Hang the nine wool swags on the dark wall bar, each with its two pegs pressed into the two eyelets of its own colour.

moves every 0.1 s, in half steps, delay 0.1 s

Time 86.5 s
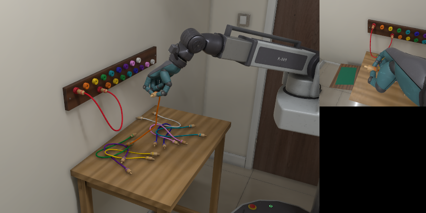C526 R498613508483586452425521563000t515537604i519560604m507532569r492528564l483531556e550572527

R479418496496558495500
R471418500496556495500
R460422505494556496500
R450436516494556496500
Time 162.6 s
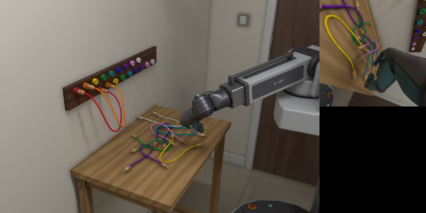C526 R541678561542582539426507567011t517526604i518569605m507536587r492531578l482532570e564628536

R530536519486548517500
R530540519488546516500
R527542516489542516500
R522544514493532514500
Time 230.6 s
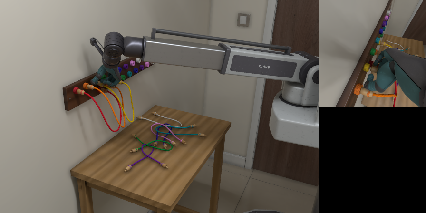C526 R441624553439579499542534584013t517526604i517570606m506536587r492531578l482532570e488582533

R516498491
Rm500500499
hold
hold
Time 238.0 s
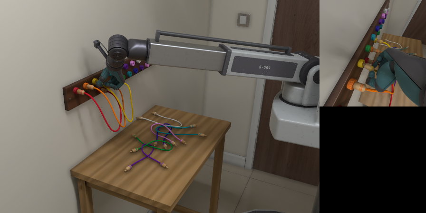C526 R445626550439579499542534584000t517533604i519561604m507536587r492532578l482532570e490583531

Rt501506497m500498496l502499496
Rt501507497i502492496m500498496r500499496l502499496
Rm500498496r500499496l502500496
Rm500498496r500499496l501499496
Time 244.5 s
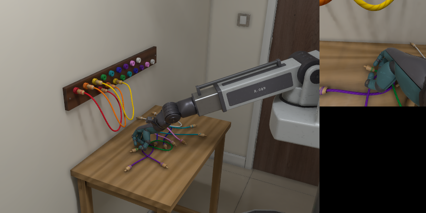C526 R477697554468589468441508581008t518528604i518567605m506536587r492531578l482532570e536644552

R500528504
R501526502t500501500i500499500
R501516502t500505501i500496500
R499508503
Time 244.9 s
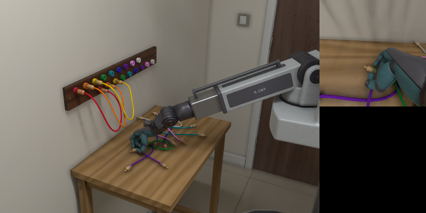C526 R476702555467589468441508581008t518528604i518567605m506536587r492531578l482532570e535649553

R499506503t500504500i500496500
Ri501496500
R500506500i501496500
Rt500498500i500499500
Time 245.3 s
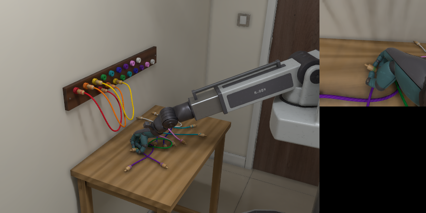C526 R476703555467589468441507581001t518533604i518562604m506536587r492531578l482532570e535649553

Rt501504497i501494497m500500498r500500499l501500499
R499506503t501511495i502489494m500498496r500499496l501500497
Rt502515493i503486492m500498496l502499496
Rt501515493i502487492m500498496r500499496l502499496
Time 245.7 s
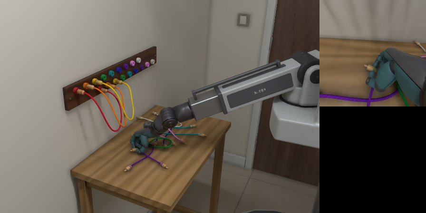C526 R476703555468589468441507581000t518534603i519559604m506536585r492531576l482532569e535650553

R500504500i503487492m500498496r500499496l502500496
Rm500499496r500499496l501500496
R507502497t502519489i503482488m500499496r500499496l501499496
R527494488t504527480i506476478m500499496r500499496l500500497
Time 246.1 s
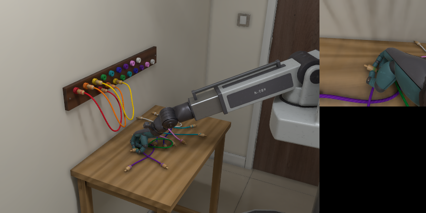C526 R476703555468589468441507581000t518535604i519559604m506533580r492530572l484531563e535650552

R553486476t505529478i507474476m500499496r500499496l500500497
R574474465t504526481i506476479m500499496r500499496
R583460461499502498500t503523485i505479483m500499496r500500496l500500497
R574434465502508490500t503521486i505480485m501499496r500500496
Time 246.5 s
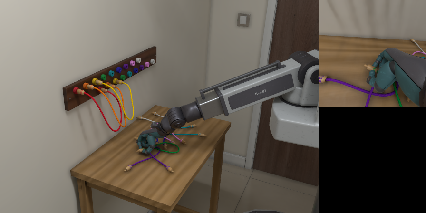C526 R485700550467589468441507581000t518536604i519559604m507532575r492528568l483531559e544647549

R555410476505516482500t503523483i505478482m500500497
R533388485504524479500t504526480i506476479r500500497
R520376491502528479500t505528478i507474476m500501498
R514370492498528486500t505529477
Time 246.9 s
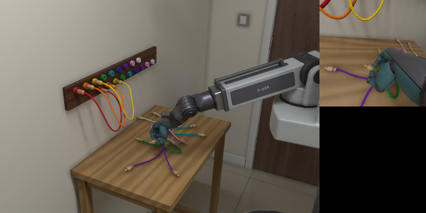C526 R499680544474593474454511588000t517536604i519559604m507532571r492528564l483531556e552624539

R510370493495528494500
R510370493494528501500
R508372494493528503500
R506372495491526509500
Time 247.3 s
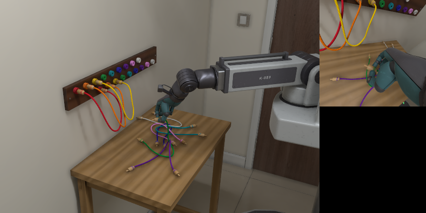C526 R501656543473593477471515594000t517536604i519559604m507532569r492528564l483531556e551607536

R504372494490524513500
R502372495489526516500
R498372496490528513500
R494372496491530509500
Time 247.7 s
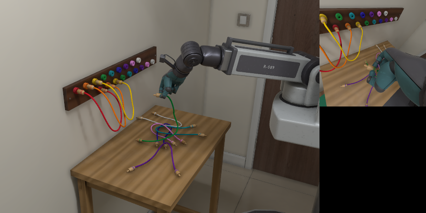C526 R503626541459588477489520597000t517536604i519559604m507532569r492528564l483531556e553581532

R490372498490532502500
R482372499489534500500
R471382509491534500500
R455414531492532501500
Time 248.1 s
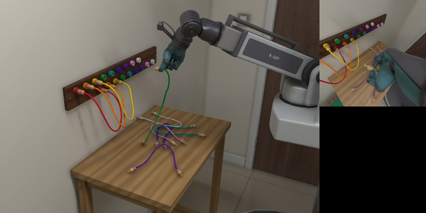C526 R501603540453586481508526596000t517536604i519559604m507532569r492528564l483531556e548564530

R445460553492530501500
R449524571492528501500
R459572580495526502500
R469596582495524502500
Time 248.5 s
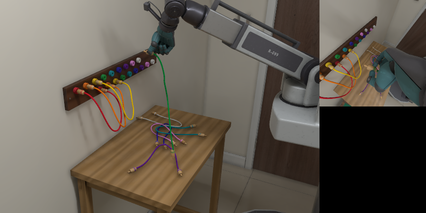C526 R491594549449585487529532590000t517536604i519559604m507532569r492528564l483531556e534555535

R471600581495520502500
R469600582496514502500
R467596583
R466588581
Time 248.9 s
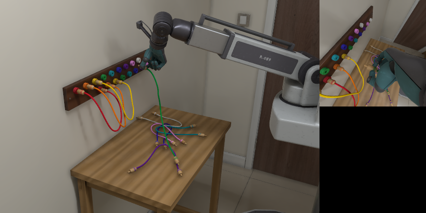C526 R485615566446584491541535584000t517536604i519559604m507532569r492528564l483531556e527572548

R465576579
R464562575
R465548568
R467532559
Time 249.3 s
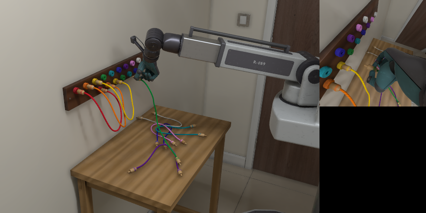C526 R477631582446584491542535584000t517536604i519559604m507532569r492528564l483531556e520586561

R471522548
R478512538t504528477
R485508526t504524481i506477480l501500500
R493502514t503521486i505480485m500499498r500500497l501500498
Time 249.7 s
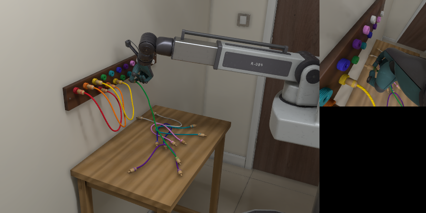C526 R471637593446584491541535584000t517536604i519559604m507532569r492528564l483531556e514590570

R498500505t503516489i504483488
Rt501514491i503485490m500500499r499500498l500501500
Rm500501501r499500500
hold
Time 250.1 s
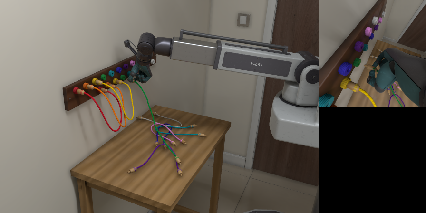C526 R470637593446584492542535584000t518536604i519559604m507532568r492528562l483531554e513591571

Rt502514491r500501500l501500502
hold
R497498503499502498500
R488496508496508491500
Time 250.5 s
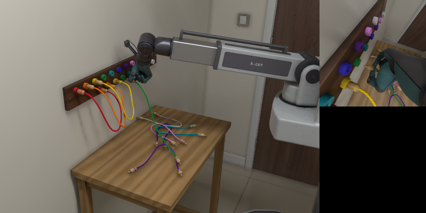C526 R470637593446584492542535584000t517536604i520559604m507532569r492529563l483531556e513591571

R483494510496510486500
R483494510
R489498509499502498500
R491500509
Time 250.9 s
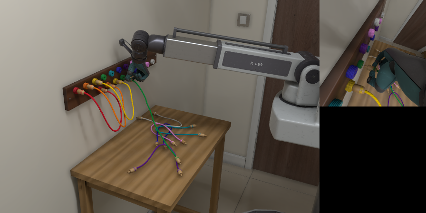C526 R467636595451587493548534581000t517536604i520559604m507532569r492529563l483531556e506588572

R490500507
R492500506
R494500505t504517490i503483489
Rt504519487i503481485m500500501
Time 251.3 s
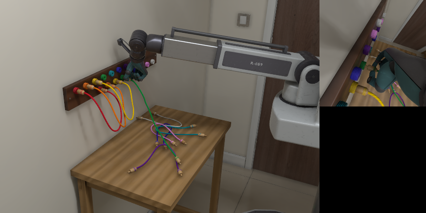C526 R466636595451587493548534581000t516536604i520559604m507532569r492529563l483531556e505588573

Rt505522485i505478483
Rt505525482i506477481
Rt505527479i506475478
R495500504t507531474i508473473
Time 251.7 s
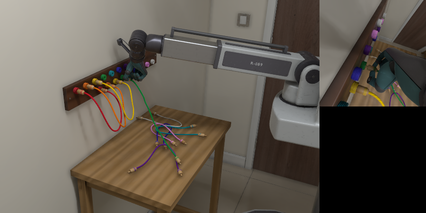C526 R466636595451587493548534581000t517536604i519559604m507532570r492529563l483531556e505588573

R493500508499500498500i508473472
R487500510
R485498511
R483500512
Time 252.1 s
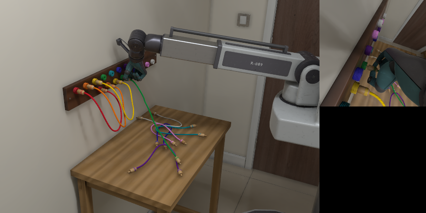C526 R465636596451587492548534581000t516537603i519559603m507532570r492529563l483531556e503588573

R483500512
R483500512
R480502513
R480502513
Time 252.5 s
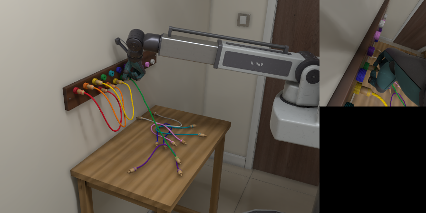C526 R464635596451587493548534581000t514538603i519560603m507532570r492529563l483531556e501588574

R482502513500500500500t509528476i508471474
hold
hold
hold
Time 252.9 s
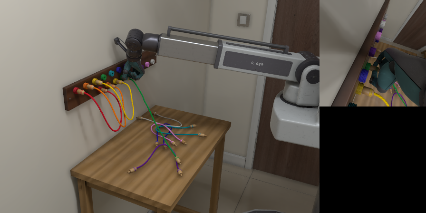C526 R463635597451587493549534580000t511539602i519561603m507532570r492529563l483531556e501588574

R498504505
R509504500
R509504500
hold
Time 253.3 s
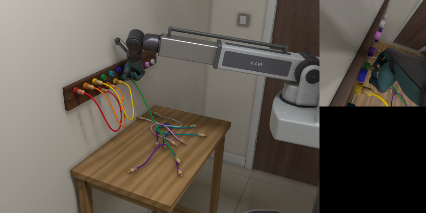C526 R463636597451587493549534581000t513538602i519561602m507532570r492529563l483531556e502588574

hold
R503500503t508525481i506474479
R502500504t503512493i502487493r500500499
Rt500499500i500501500r500500501l499500500
R503498503r499500500l499500500
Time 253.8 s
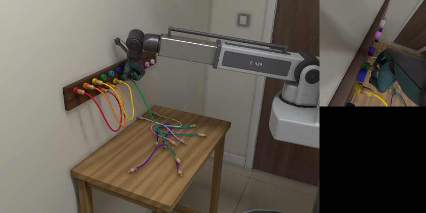C526 R464636597451587493549534581000t513538603i521561603m507532570r492529563l483531556e502588574

R514488496498498501500i497501499r500500499l501500500
R528476490498492501500t500499499r500500499l501500500
R541472484500476500500t499498499i499501499
R546474481500460500500t500492500i498505501m500500504r500500503l500500502
